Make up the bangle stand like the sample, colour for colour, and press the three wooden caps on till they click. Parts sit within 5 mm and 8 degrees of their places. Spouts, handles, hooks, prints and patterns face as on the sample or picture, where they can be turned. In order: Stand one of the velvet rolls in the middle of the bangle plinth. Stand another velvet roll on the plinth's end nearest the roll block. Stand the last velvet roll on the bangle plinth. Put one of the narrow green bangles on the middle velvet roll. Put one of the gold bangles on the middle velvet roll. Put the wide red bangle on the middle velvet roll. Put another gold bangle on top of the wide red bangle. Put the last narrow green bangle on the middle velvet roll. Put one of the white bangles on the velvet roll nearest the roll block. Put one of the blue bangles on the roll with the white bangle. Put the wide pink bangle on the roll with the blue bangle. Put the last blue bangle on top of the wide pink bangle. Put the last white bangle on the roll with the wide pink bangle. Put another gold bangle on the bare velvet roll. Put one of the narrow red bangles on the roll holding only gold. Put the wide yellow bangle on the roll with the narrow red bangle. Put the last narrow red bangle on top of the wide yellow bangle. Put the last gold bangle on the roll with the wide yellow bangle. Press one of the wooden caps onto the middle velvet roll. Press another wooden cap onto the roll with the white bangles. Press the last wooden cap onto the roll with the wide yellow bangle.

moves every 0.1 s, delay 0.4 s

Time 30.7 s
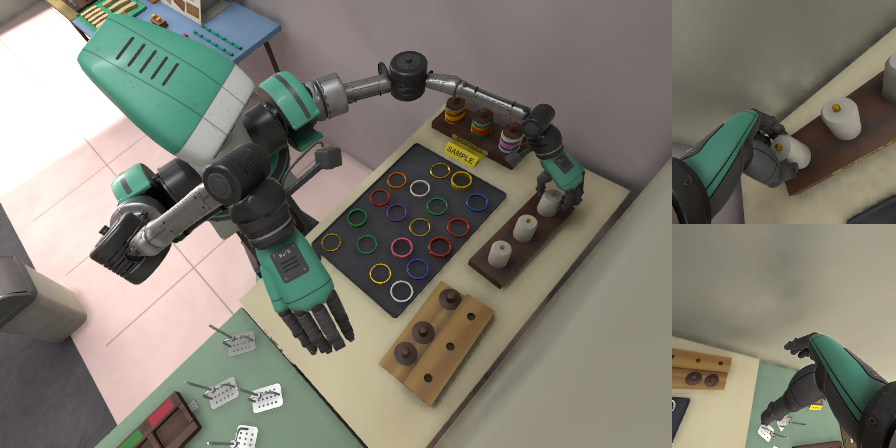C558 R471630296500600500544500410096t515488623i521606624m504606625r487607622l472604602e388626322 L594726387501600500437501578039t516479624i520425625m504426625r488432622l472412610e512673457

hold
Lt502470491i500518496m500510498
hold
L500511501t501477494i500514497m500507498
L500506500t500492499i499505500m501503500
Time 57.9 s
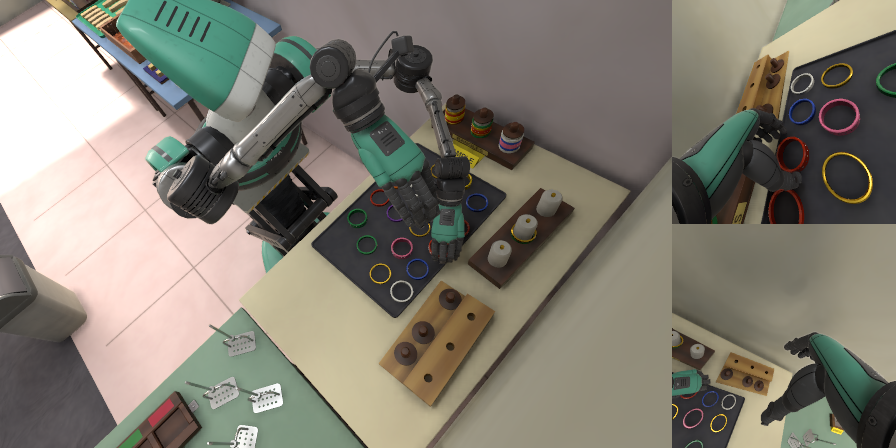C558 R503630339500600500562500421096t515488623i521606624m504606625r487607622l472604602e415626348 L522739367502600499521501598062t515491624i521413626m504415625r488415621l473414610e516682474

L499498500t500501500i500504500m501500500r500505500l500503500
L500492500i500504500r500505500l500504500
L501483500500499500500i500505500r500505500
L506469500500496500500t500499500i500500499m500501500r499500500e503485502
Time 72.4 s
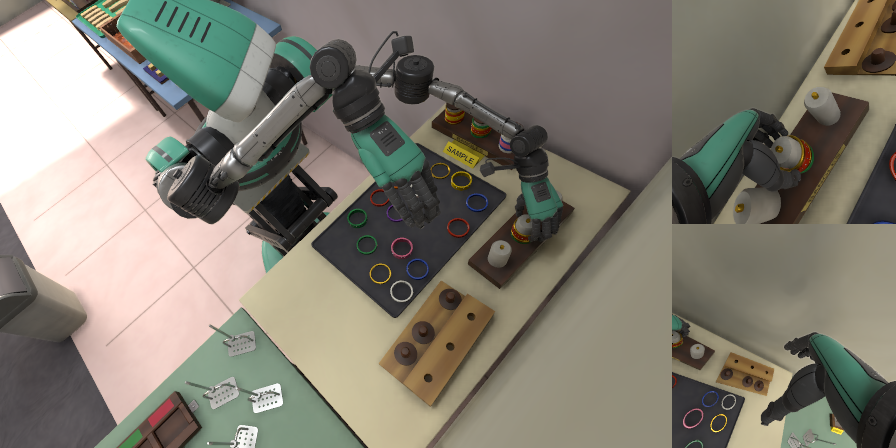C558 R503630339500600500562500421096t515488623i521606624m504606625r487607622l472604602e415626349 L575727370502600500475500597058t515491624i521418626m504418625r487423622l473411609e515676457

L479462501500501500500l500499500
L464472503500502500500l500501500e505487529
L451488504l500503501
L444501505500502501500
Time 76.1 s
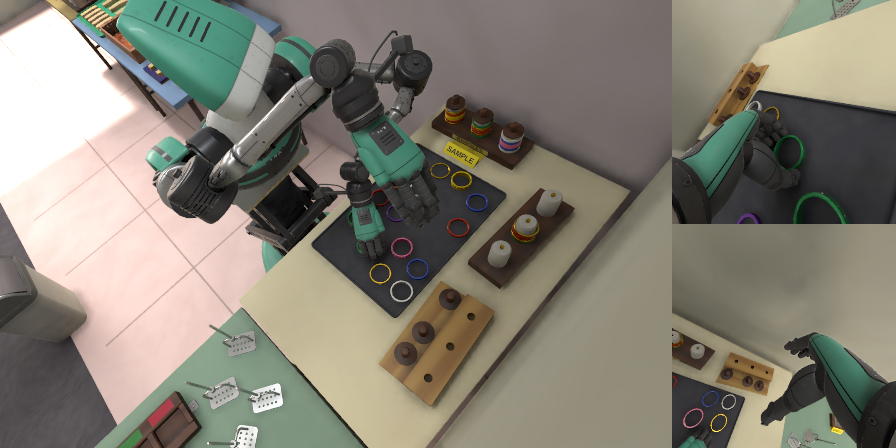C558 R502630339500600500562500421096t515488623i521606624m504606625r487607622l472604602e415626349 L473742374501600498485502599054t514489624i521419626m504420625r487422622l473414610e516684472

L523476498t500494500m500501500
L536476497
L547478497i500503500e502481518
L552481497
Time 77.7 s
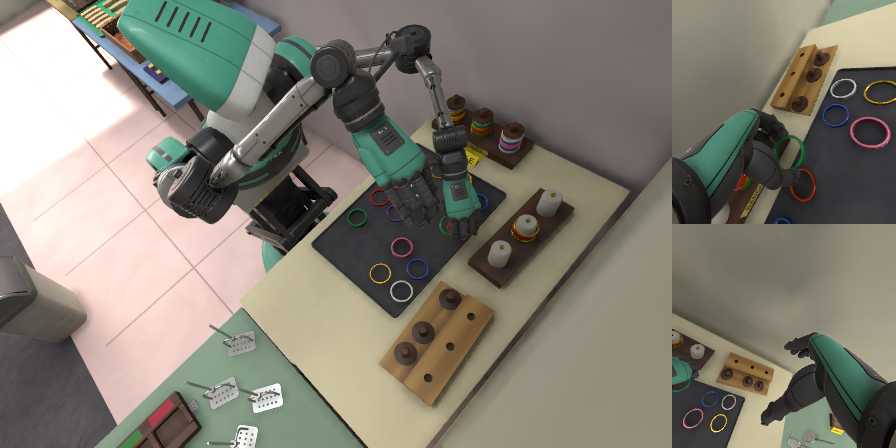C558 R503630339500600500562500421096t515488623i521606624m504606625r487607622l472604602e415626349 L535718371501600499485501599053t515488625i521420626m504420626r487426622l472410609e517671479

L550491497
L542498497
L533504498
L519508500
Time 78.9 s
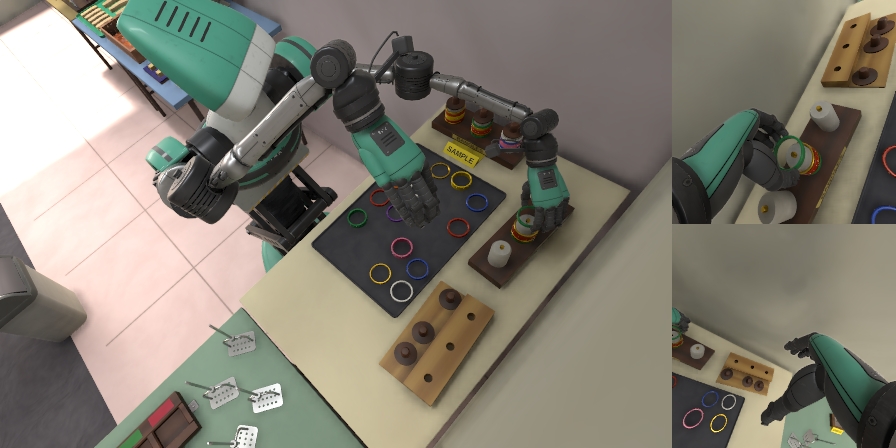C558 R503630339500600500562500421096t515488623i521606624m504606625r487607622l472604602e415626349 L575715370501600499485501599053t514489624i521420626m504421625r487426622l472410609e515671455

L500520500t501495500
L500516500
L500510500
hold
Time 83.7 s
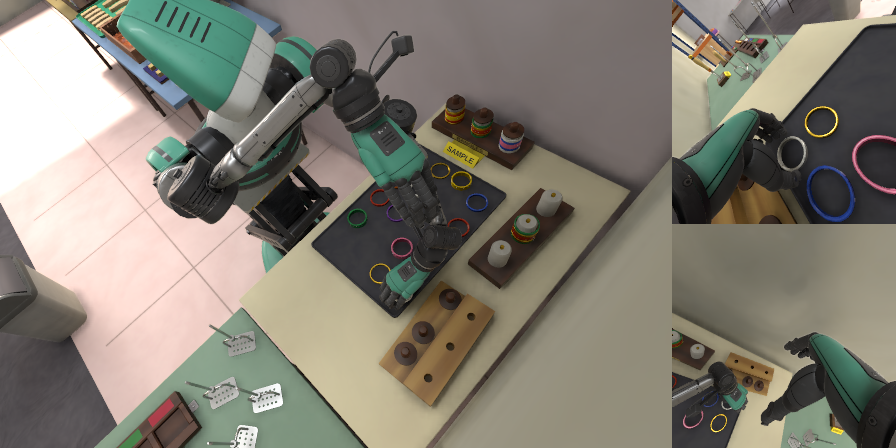C558 R503630339500600500562500421096t515488623i521606624m504606625r487607622l472604602e415626349 L495741339501600500589500545057t515489624i521418625m504416625r487416622l473417611e500685428

L501502500t501498500i500501500m500499500r500505500
L501497501t501495500i500503500m500499500
L503490501501499500500
L511480503500494500500m500502500
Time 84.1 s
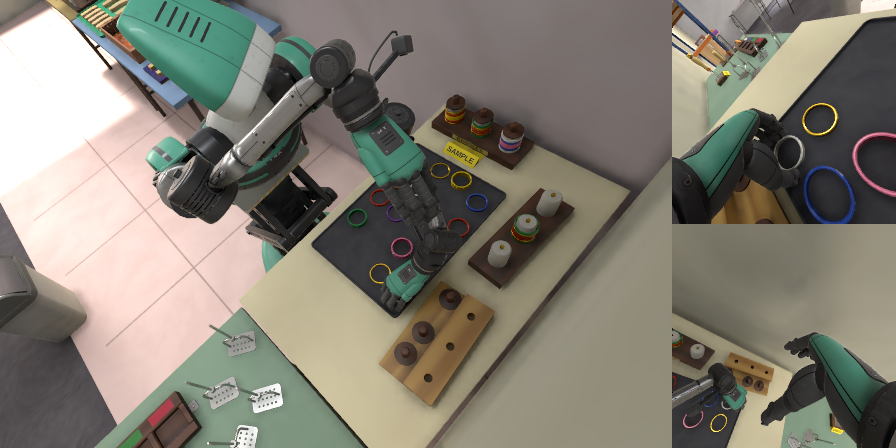C558 R502630339500600500562500421096t515488623i521606624m504606625r487607622l472604602e415626349 L494742339501600499589500545054t514489624i521419625m504420625r487421622l473414610e500686427

L522472505500487500500
L534471508500482500500
L542473509500480501500e517486521
L546477510500480501500e515486520
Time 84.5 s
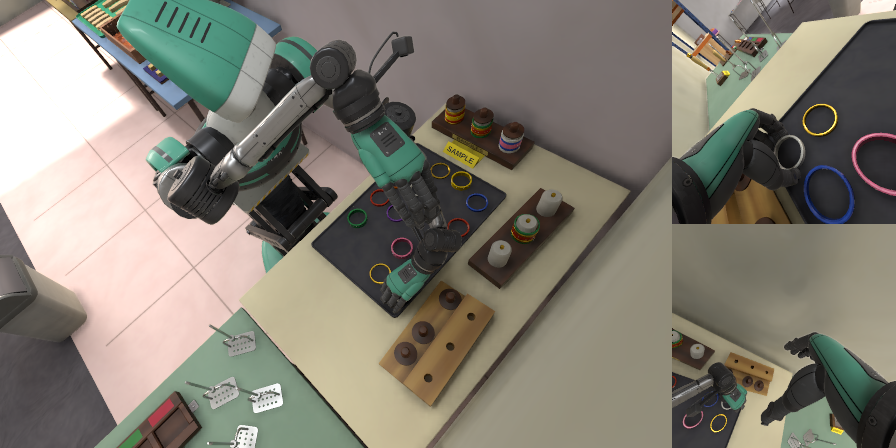C558 R503630339500600500562500421096t515488623i521606624m504606625r487607622l472604602e415626349 L495739339501600500589499546054t515488625i521419625m504419625r487425622l472409609e501684429

L546478510500480500500
L546479510500480499500
L546480511500480499500
L546480511500480500500
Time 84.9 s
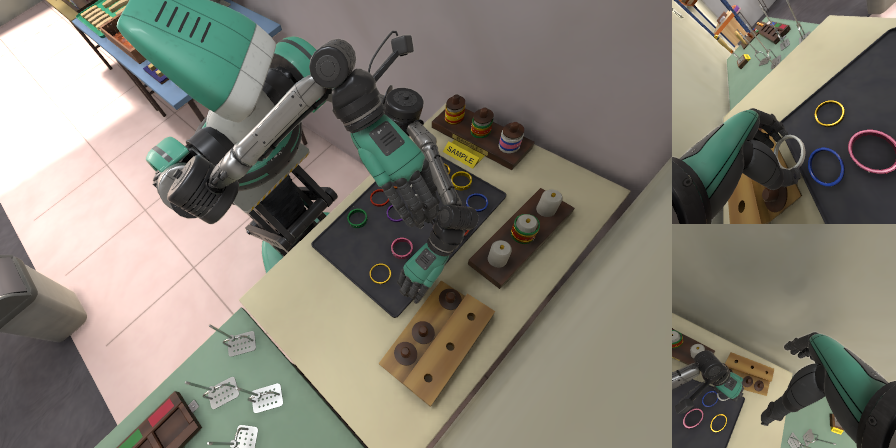C558 R503630339500600500562500421096t515488623i521606624m504606625r487607622l472604602e416627349 L510728342500600500574500567053t515488625i521419625m504420625r487425622l472409609e508679437

L547481511500480500500
L547481510500480500500
L546483510500481499500t499496499i500503500
L541490509500484499500
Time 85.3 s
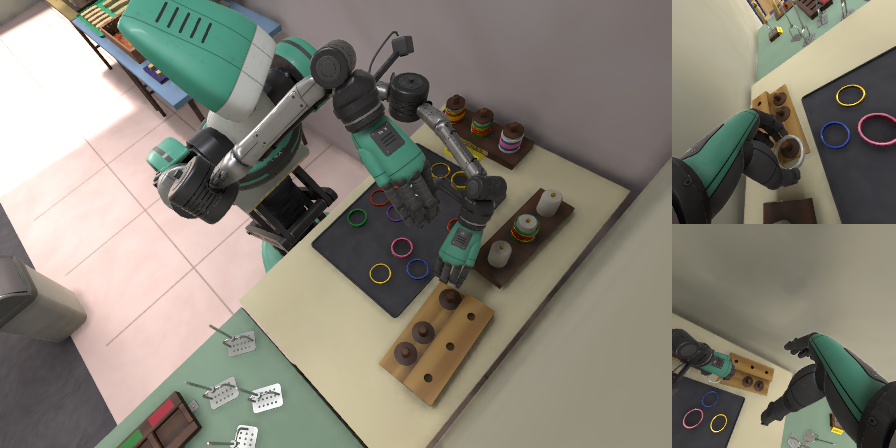C558 R503630339500600500562500421096t515488623i521606624m504606625r487607622l472604602e415626349 L529720347501600500551500586053t515488625i521419625m504420625r487425622l472409609e511675443

L534497507500487499500e498492496
L520505504500493500500
L508508502
hold
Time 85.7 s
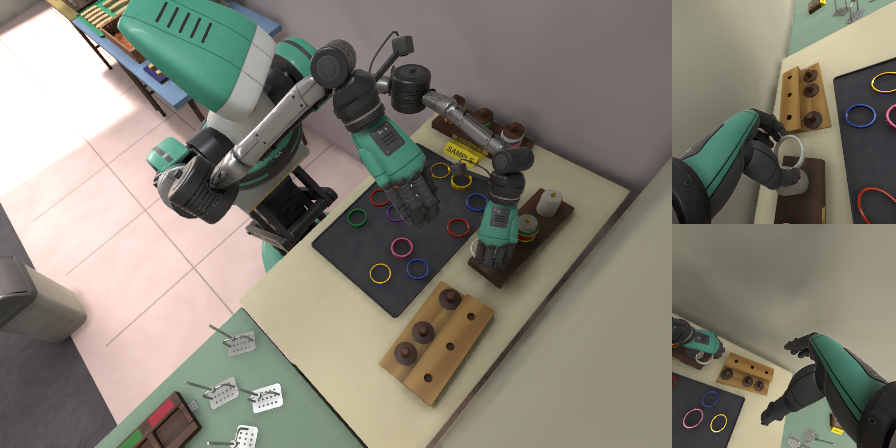C558 R503630339500600500562500421096t515488623i521606624m504606625r487607622l472604602e416626349 L549712352500600500525500597053t515488624i521419625m504420625r487425622l472409609e512671444

L500502500500500499500
hold
hold
L499506500500500499500
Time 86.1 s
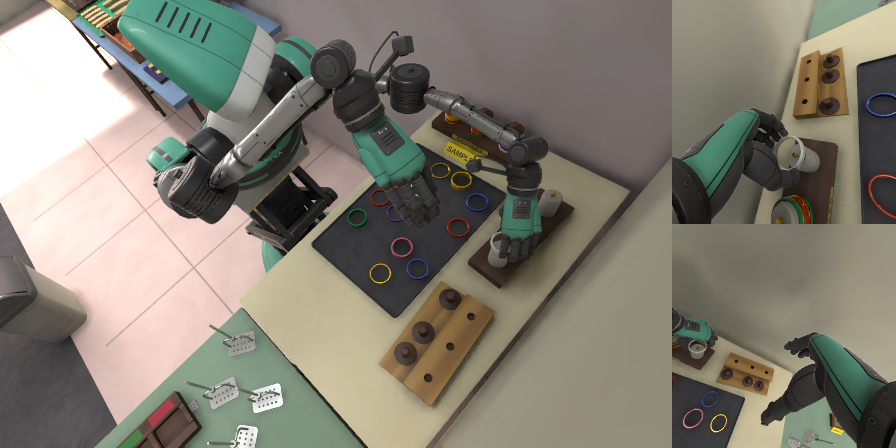C558 R503630339500600500562500421096t515488623i521606624m504606625r487607622l472604602e416627349 L556715354500600500517500599053t514488624i521420625m504420625r487425622l472409609e511671443

L500515500
L500525500
L500531500
L499534500
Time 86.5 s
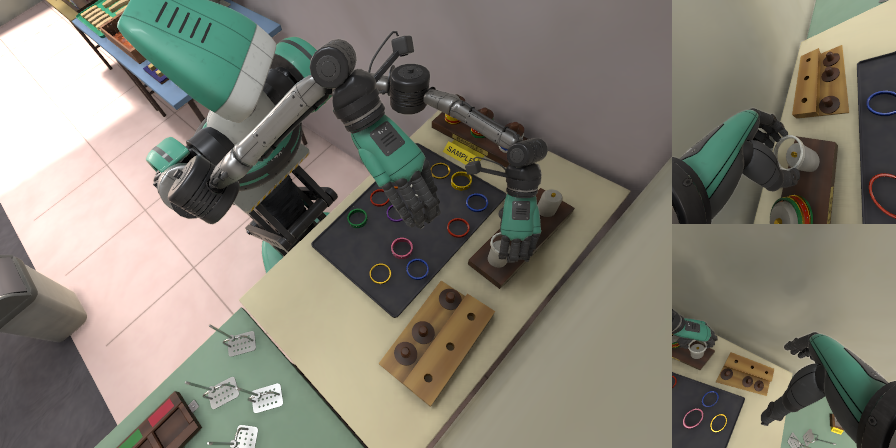C558 R503630339500600500562500421096t515488623i521606624m504606625r487607622l472604602e415626349 L556715354501600500517500599053t514488624i521420625m504420625r487425622l472409609e512671443

L500533500500500499500t501496500
L500526500
L500516500
L500507500500500500500
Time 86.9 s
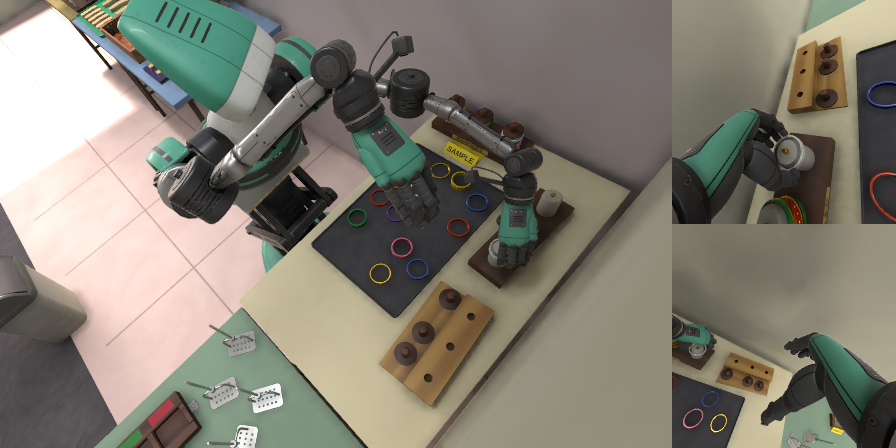C558 R503630339500600500562500421096t515488623i521606624m504606625r487607622l472604602e416626349 L556726354501600500517500599053t514488624i521420625m504420625r487425622l472409609e511677443

hold
hold
hold
Lt500497500i500502500m500501500
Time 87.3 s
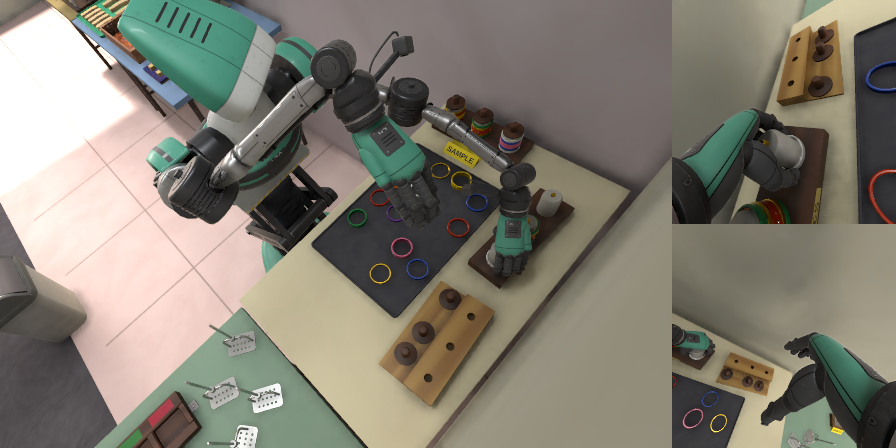C558 R503630339500600500562500421096t515488623i521606624m504606625r487607622l472604602e415626349 L556735353502600500517500599053t515488624i521420625m504420625r487425622l472409609e510680441

L499500501t500499500i500501500
Lt500501500i500499500m500499500r500499500
L500500500t500501500i500498500m500498500r500498500l500499499
Lt500502500i500497500m500497500r500497500l500498499
L500498500t500503500i500497500m500497500r500497500l500497499
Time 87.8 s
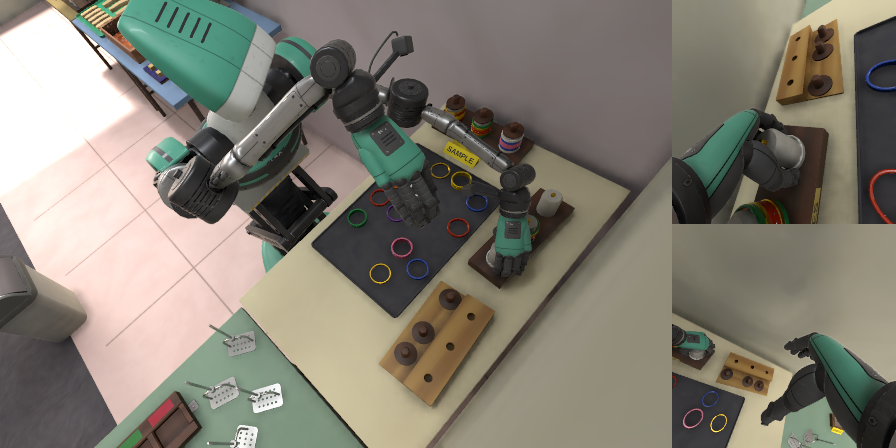C558 R503630339500600500562500421096t515488623i521606624m504606625r487607622l472604602e416626349 L556735354502600500517500599054t515489624i521420625m504420625r487425622l472409609e510680441

L500490500t500506500i500494500m500493500r500493500l500493498
L500478500i500494500m500492500r500488500l499493497
L499463500m500495500l500496499e505481504
L495455500500502500500l500499500
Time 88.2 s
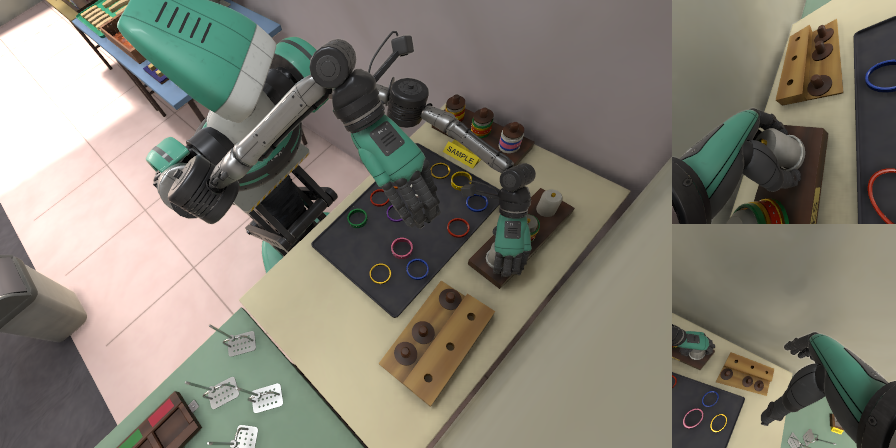C558 R503630339500600500562500421096t515488623i521606624m504606625r487607622l472604602e416626349 L556735354502600500517500599058t515491624i521417625m504418625r487423622l473410609e510680441

L477467500500508500500l500501500
L457488501500513500500l500503501
L446505502500515501500l500503501
L445511502500516501500
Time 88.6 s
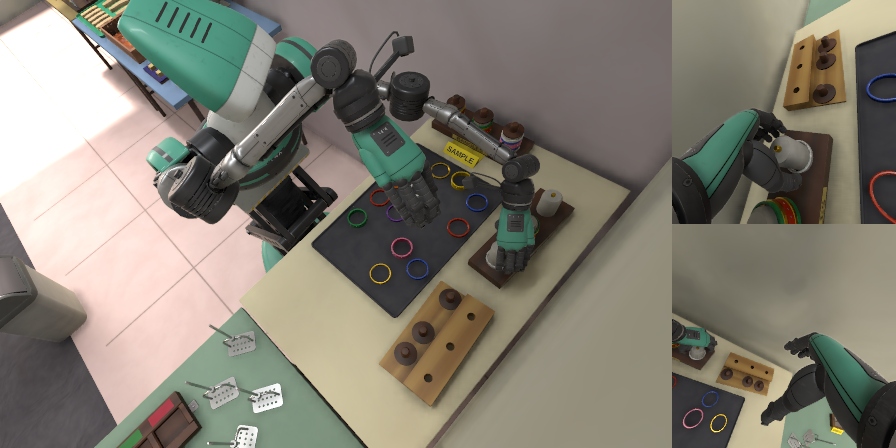C558 R503630339500600500562500421096t515488623i521606624m504606625r487607622l472604602e415626349 L556722353502600500518500598069t514495624i521411625m504411625r487411622l473405607e511674443

L444515501501516501500e502509511
L445517501501516501500e501507507
L447518501500516501500e500508504
L451520502500515501500
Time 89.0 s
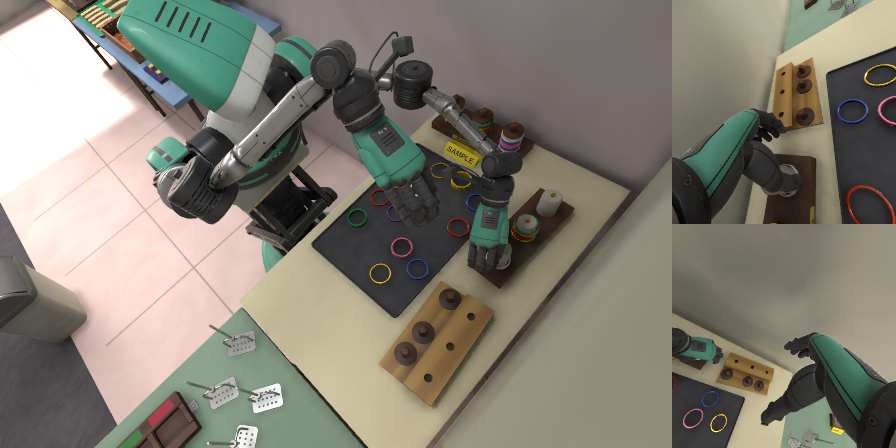C558 R503630339500600500562500421096t515488623i521606624m504606625r487607622l472604602e415626349 L536721353502600499537500593070t514496624i521411625m504411625r487411622l473411609e514676452

L461520501500512500500
L472520501500509500500
L484516500
L494512500
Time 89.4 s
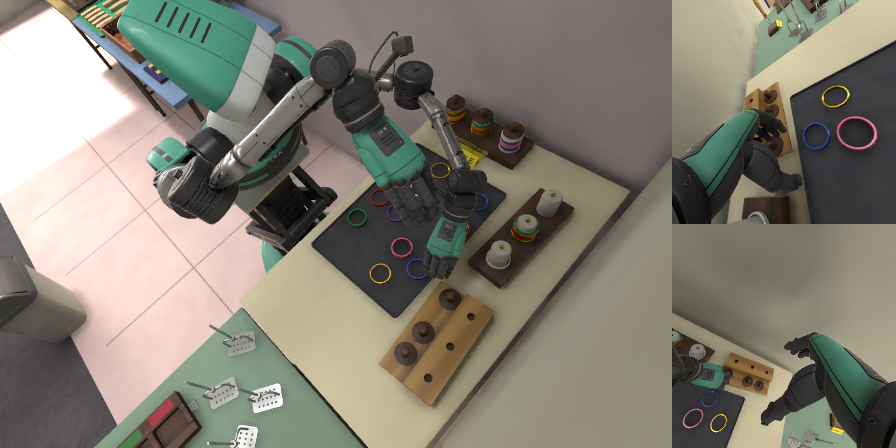C558 R503630339500600500562500421096t515488623i521606624m504606625r487607622l472604602e415626349 L514729353502600500557499582070t514496624i521411625m504411625r487411622l473412609e514680454

L499506500
L500502501
hold
hold
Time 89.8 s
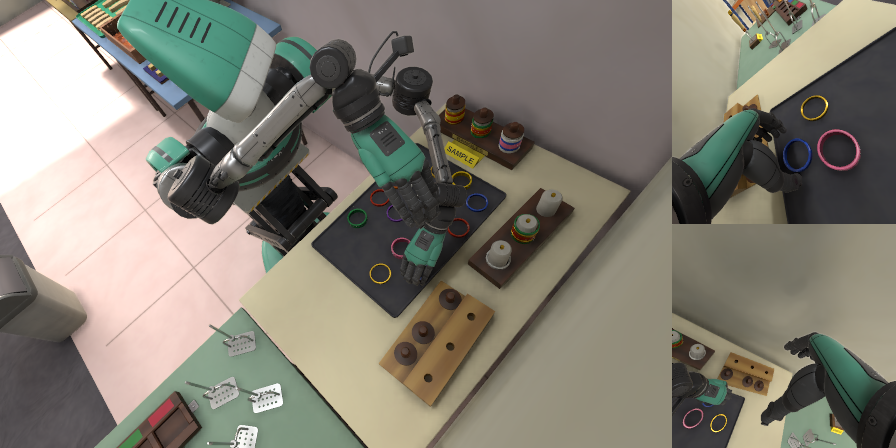C558 R503630339500600500562500421096t515488623i521606624m504606625r487607622l472604602e415626349 L506736353502600499564499577070t515496624i521411625m504411625r487411622l473412609e514683454

L500508500500500501500t500496500i500503500m500503500r500502500l499500500
L499516500t500493500i500505500m500505500r500505500l499503500
L499517500500500501500i500505500m500505500l499502500
L500511500t500494500i500505500m500505500r500505500l499500499
L500506500t500495500i500505500m500505500r500505500l499497498
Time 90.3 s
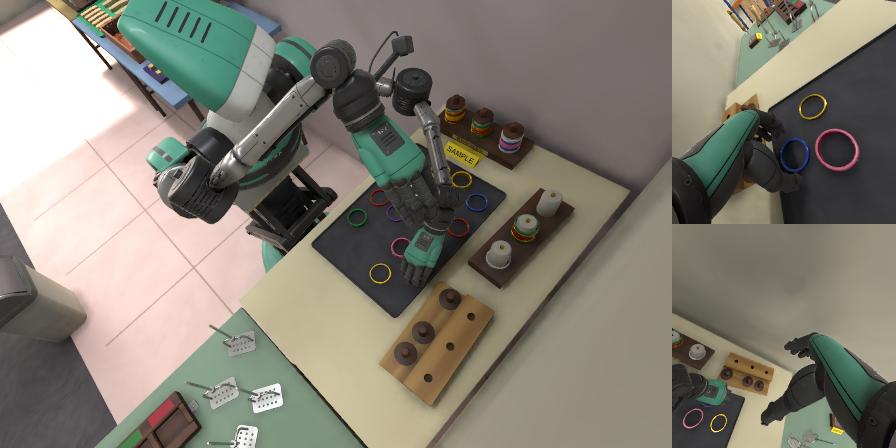C558 R503630339500600500562500421096t515488623i521606624m504606625r487607622l472604602e415626349 L506736353502600499563499577070t515496624i521411625m504411625r487411622l473412609e513684454

Lt500495500i500505500m500505500r500505500l499497498
L500503501i500505500m500505500r500505500l499492498
L500502501t501500500i501500500m500505500r500505500
L500498501t501499500i500501500m501500500r500504500
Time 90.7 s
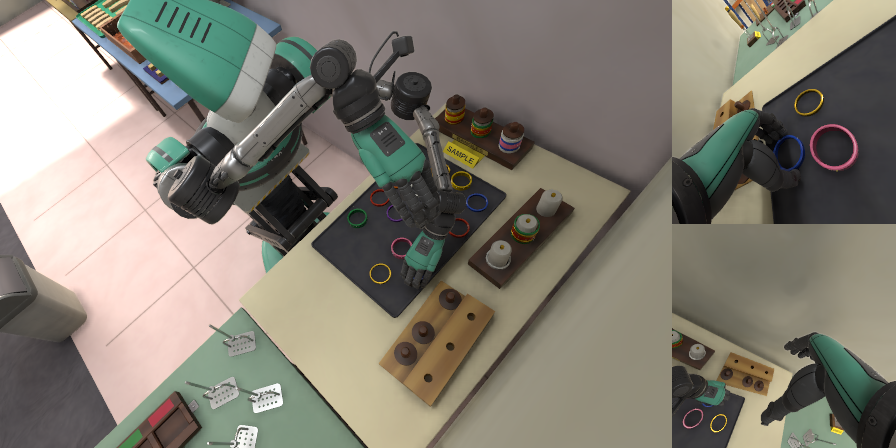C558 R503630339500600500562500421096t515488623i521606624m504606625r487607622l472604602e415626349 L506742353500600499563500577057t515489624i521417625m504417625r487417622l473417611e513687453

L502491501t501495500i500502500
L509480500500497500500t500494500e503489502
L518472500500492500500m500501500r500501500e505483504
L531469500500489500500i500503500m499502500
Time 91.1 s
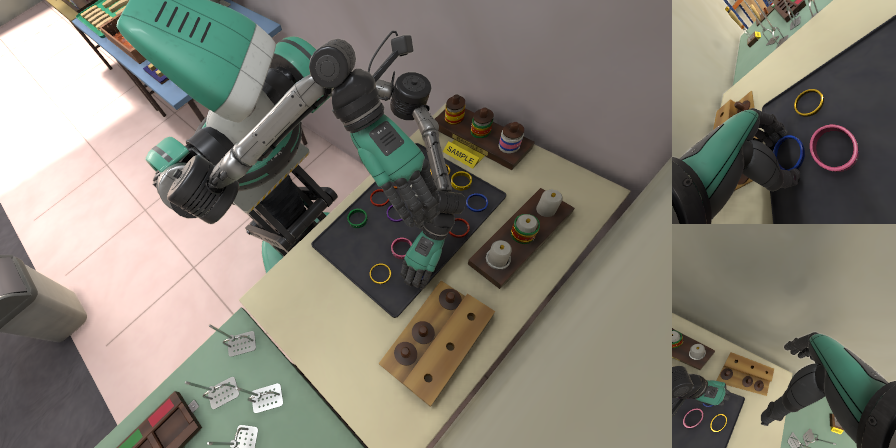C558 R503630339500600500562500421096t515488623i521606624m504606625r487607622l472604602e415626349 L506742353501600499563500577054t515489624i521420625m504420625r487423622l472411609e513687453

L540470499500487500500
L546471499500486500500
L547472499500485500500
L548473499500485500500
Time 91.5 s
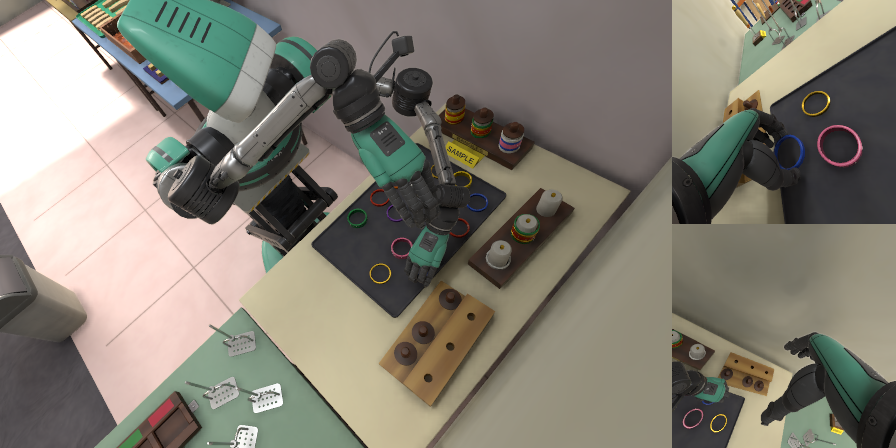C558 R503630339500600500562500421096t515488623i521606624m504606625r487607622l472604602e415626349 L513732354501600499556500583053t515488624i521419625m504419625r487425622l472410609e514681455

L548475499500486500500
L547477499500487499500
L545481499500487499500
L539487499500489499500
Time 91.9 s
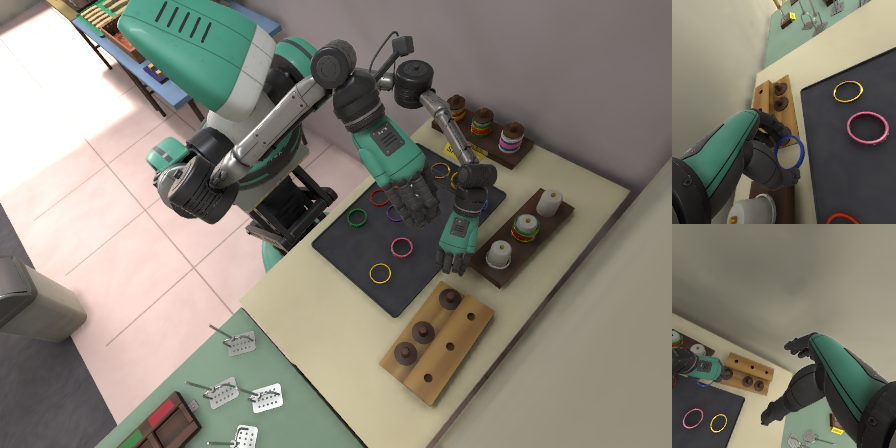C558 R503630339500600500562500421096t515488623i521606624m504606625r487607622l472604602e415626349 L530722354500600499540500592053t515488624i521420626m504419625r487425622l472410609e515676453

L530496499500493499500
L517503499500496499500
L506507500
L501506501
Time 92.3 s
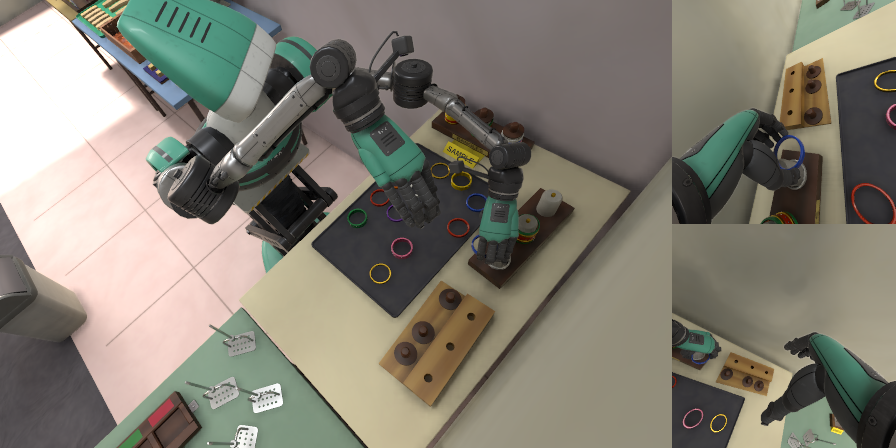C558 R503630339500600500562500421096t515488623i521606624m504606625r487607622l472604602e415626349 L550713354500600500521500598053t515488624i521420626m504419625r487425622l472410609e513671446

hold
Lt499496500
hold
L499501500
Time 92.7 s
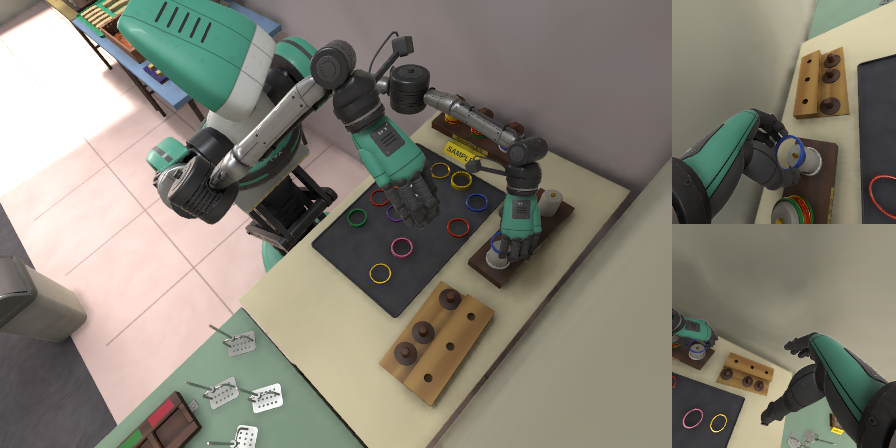C558 R503630339500600500562500421096t515488623i521606624m504606625r487607622l472604602e415626349 L556714354500600500516500599053t515488624i521420626m504419625r487425622l472410609e512672443

L500507500
L500514501500500499500
L500522501e501506502
L500527500
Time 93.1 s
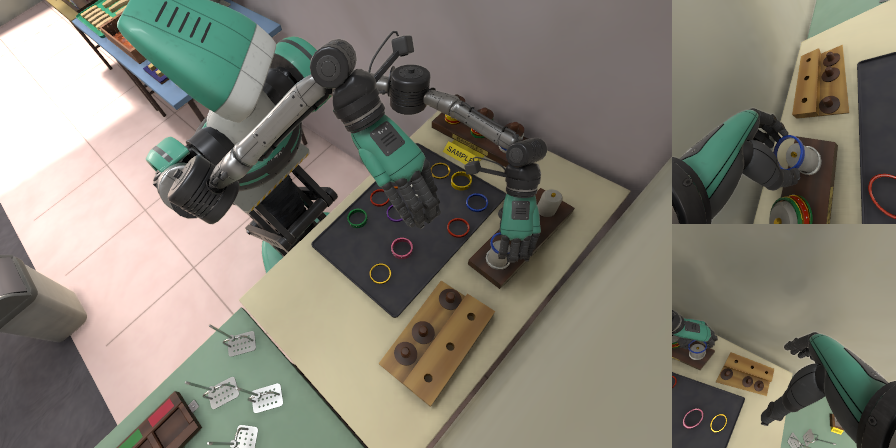C558 R503630339500600500562500421096t515488623i521606624m504606625r487607622l472604602e415626349 L556715354501600500516500599053t514488624i521420626m504419625r487425622l472410609e512672443

L500529500
L499529500
L500522500
L500513500
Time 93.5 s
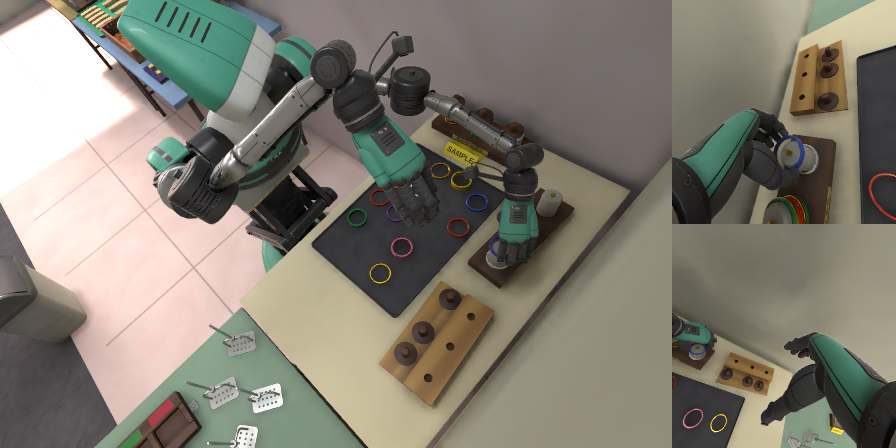C558 R503630339500600500562500421096t515488623i521606624m504606625r487607622l472604602e415626349 L556722354502600500516500599053t514488624i521420626m504419625r487425622l472410609e511674444

L499506500
hold
hold
hold
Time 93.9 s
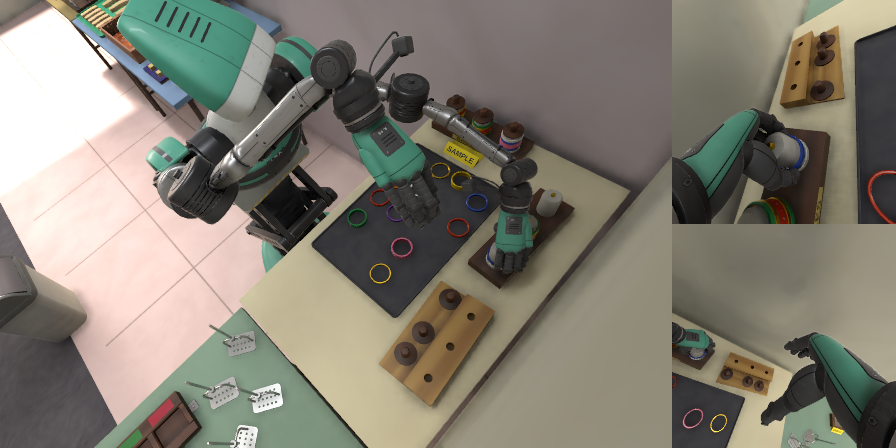C558 R503630339500600500562500421096t515488623i521606624m504606625r487607622l472604602e415626349 L556732354501600500516500599053t514488624i521420626m504419625r487425622l472410609e510679442

L501500500t501497500i500502500
Lt500499500i500501500m500501500
L500499500t500501500i500499500m500499500r500499500
Lt500501500i500498500m500498500r500498500l500499499
Lt500502500i500498500m500497500r500497500l500498499
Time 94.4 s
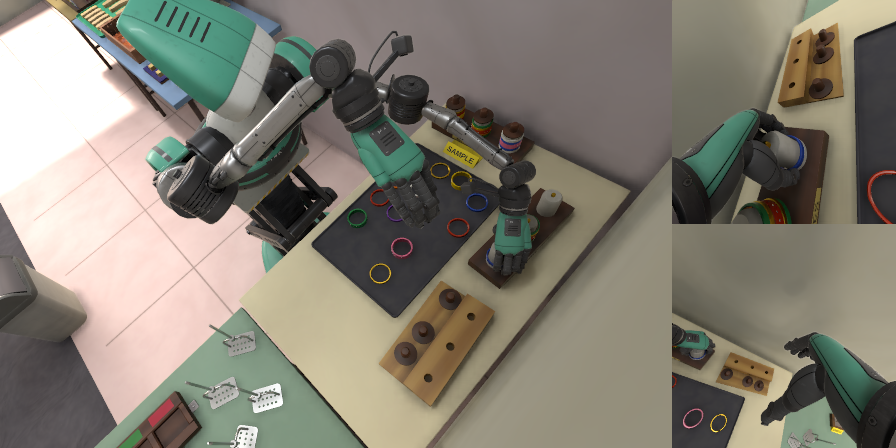C558 R503630339500600500562500421096t515488623i521606624m504606625r487607622l472604602e415626349 L556733354502600500516500599053t514488624i521420626m504419625r487425622l472410609e510679442

L500498500t500503500i500497500m500497500r500497500l500497499
L500490500t500506500i500494500m500494500r500493500l500493498
L499480500i500493500m500494500r500488500
L497467501t501504500i500495500
L492460503l500499500
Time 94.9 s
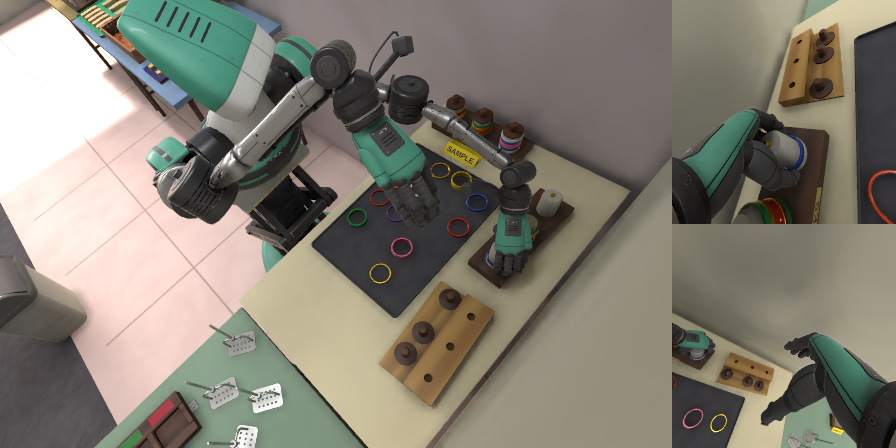C558 R503630339500600500562500421096t515488623i521606624m504606625r487607622l472604602e415626349 L556733354502600500516500599058t514490624i521417626m504417625r487422622l473410609e510679442

L478471507l500501500
L463490511l500502501e514495539
L453504514l500502501
L449508515l500502501
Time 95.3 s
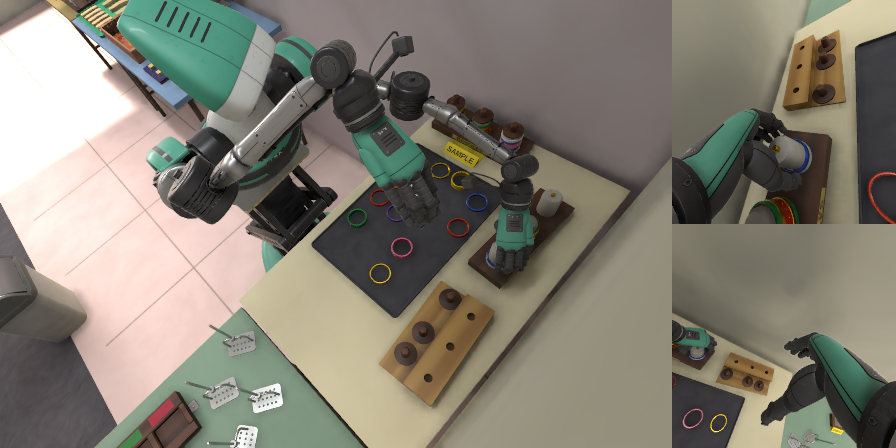C558 R503630339500600500562500421096t515488623i521606624m504606625r487607622l472604602e415626349 L555723354502600500516500599069t514495624i521411626m504411625r487411622l473406607e512674446

L448512515
L448512514
L448513514
L448514515e501500518
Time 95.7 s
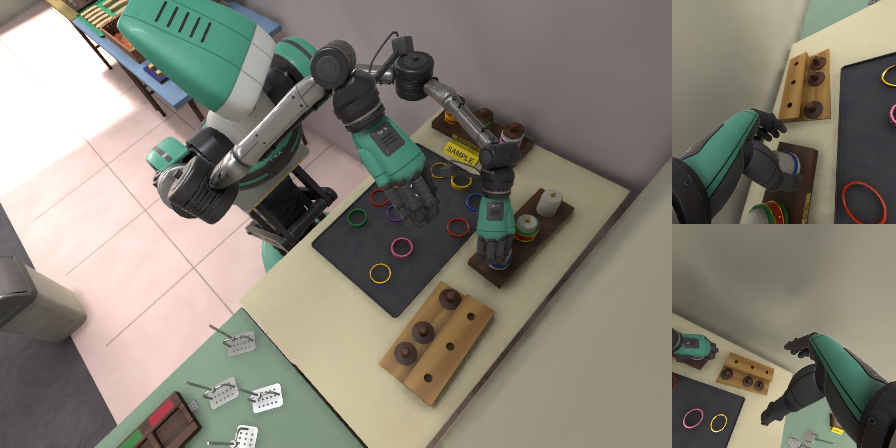C558 R503630339500600500562500421096t515488623i521606624m504606625r487607622l472604602e415626349 L540719358503600499516500599070t515496624i521411626m504411625r487411622l473408608e517674463

L450514514
L453515513
L461517511
L471519509
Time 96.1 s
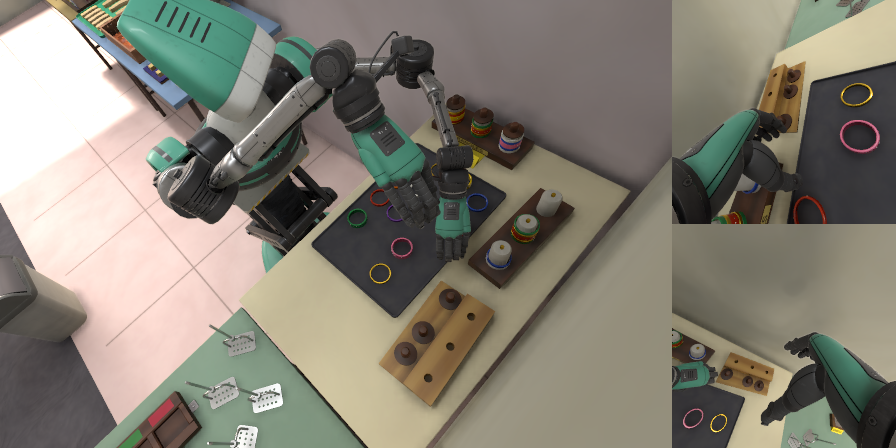C558 R503630339500600500562500421096t515488623i521606624m504606625r487607622l472604602e415626349 L518725364502600499516501599070t515496624i521411626m504411625r487411622l473409609e517675473

L483516505
L493513502
L498507500
L499503500
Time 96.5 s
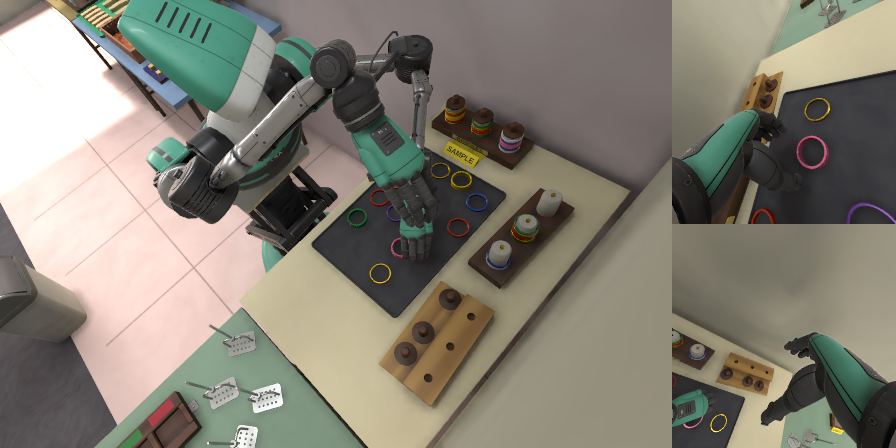C558 R503630339500600500562500421096t515488623i521606624m504606625r487607622l472604602e416626349 L499732369502600499516501599070t515496624i521411626m504411625r487411622l473409609e517677476

hold
hold
L500508500t500499500m500501500r500501500l500501500
L500515500t500495500i500504500m500505500r500505500l500505501
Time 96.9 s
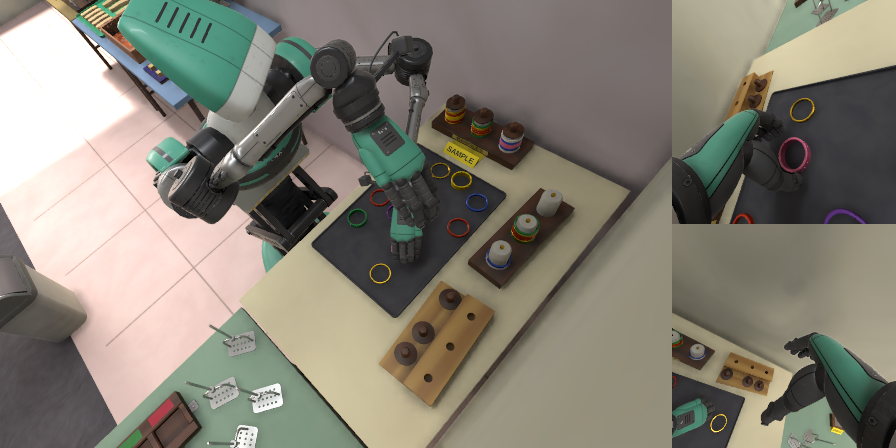C558 R503630339500600500562500421096t515488623i521606624m504606625r487607622l472604602e416626349 L497736369502600499516501599070t515496624i521411626m504411625r487411622l473409609e517679476

L500516500l500505500
L500511500t500495500i500504500m500505500r500505500l500505500
Lt500496500i500504500m500505500r500505500l500504500
Lt500496500i500504500m500505500r500505500l500505500
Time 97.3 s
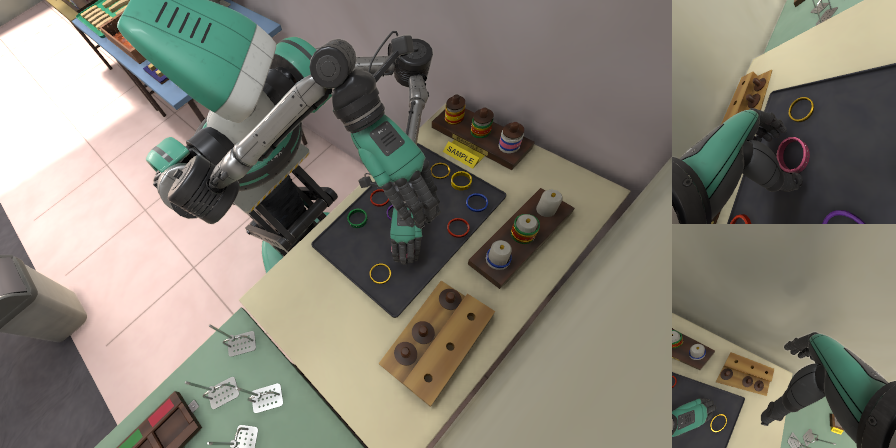C558 R503630339500600500562500421096t515488623i521606624m504606625r487607622l472604602e416627349 L497739369502600499516501599068t515495624i521411626m504412625r487412622l473411609e516680476

Lt500495500i500505500m500505500r500505500l500505500
Li500505500m500505500r500505500l500505500
L501496500t501500500i500505500m501500500r500505500l500505500
L502489500i500505500r500505500l500505500e501493501
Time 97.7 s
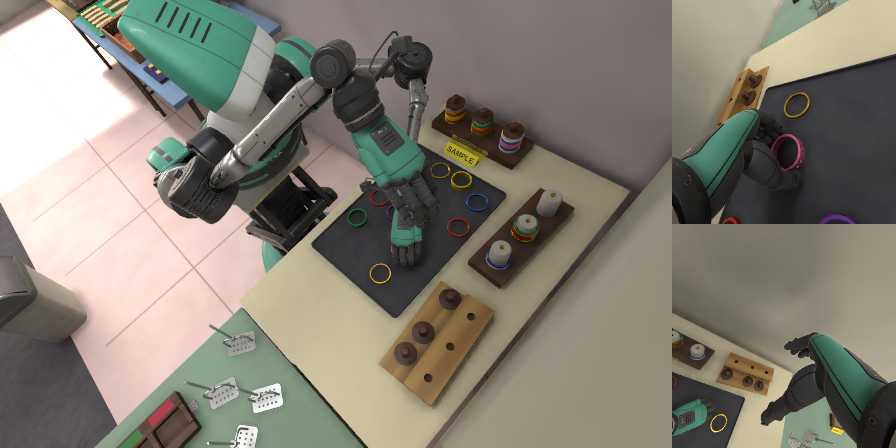C558 R503630339500600500562500421096t515488623i521606624m504606625r487607622l472604602e416626349 L497742369502600499516501599057t515490624i521417626m504419625r488419622l473419609e516681476

L511479497t500498500i500501500m500501500r500503500l500501500e501489500
L521473494t500492500i500502500m500502500e501489499
L533472490e502489496
L541474488m500502500
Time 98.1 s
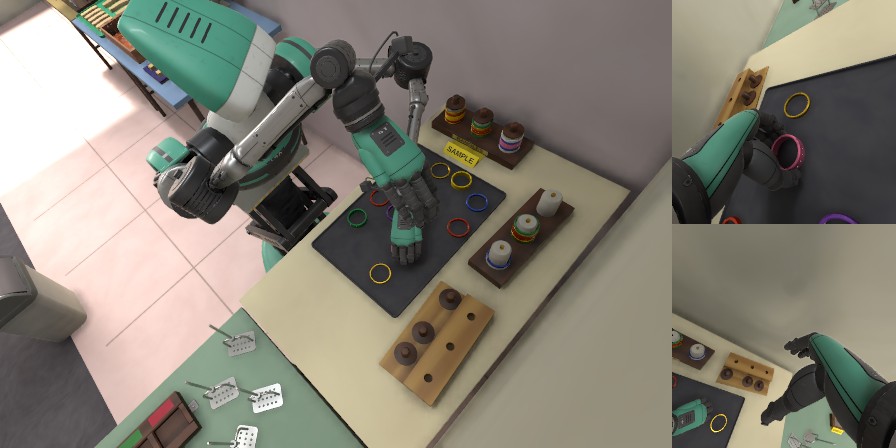C558 R503630339500600500562500421096t515488623i521606624m504606625r487607622l472604602e416627349 L497740369502600499516501599055t515490624i521421626m504420625r488425622l473424609e516680476

L546475487i499504499m500503499r500501500l500501500
L546476487
L545479487
L546479487i500503500
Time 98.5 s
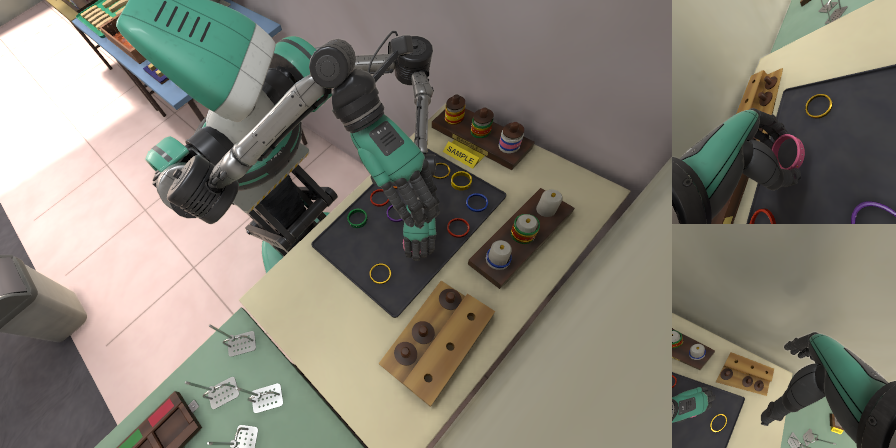C558 R503630339500600500562500421096t515488623i521606624m504606625r487607622l472604602e416627349 L513728365502600499516501599053t515488625i521420626m504420626r488426622l473424609e517676474

L547479487e498492475
L546479487e496491471
L545481487e494492467
L543485487e491493462
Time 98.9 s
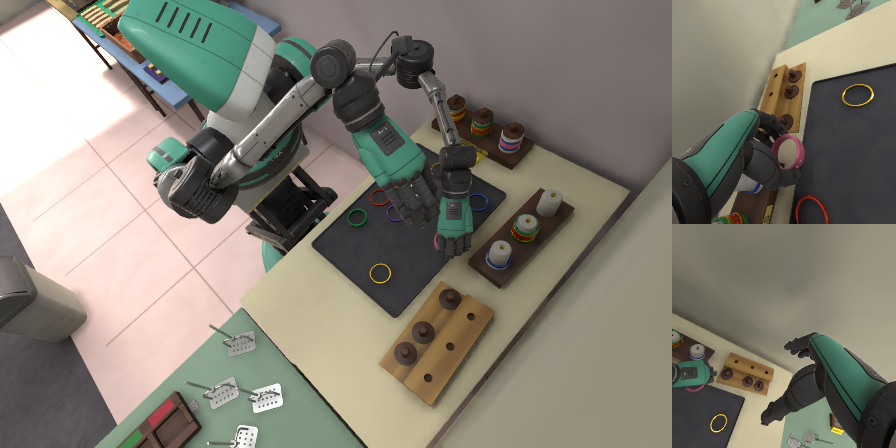C558 R503630339500600500562500421096t515488623i521606624m504606625r487607622l472604602e416626349 L529720361501600499516500599053t515488625i521421625m504421625r488427622l473425609e517674467

L537493490e489495463
L528500492e488496468
L516506496
L506508499
